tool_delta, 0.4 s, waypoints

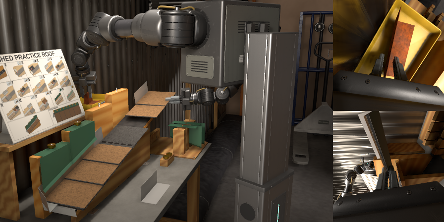R 4 370 1758, -100 8 2, 8 98 20, 6. L -392 317 1644, 0 94 34, 100 0 0, 25. Base. Camera 652, 0 24 97, 100 1 0

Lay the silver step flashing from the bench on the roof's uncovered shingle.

R500498500502500500495 L500500490500500500501 B500500500
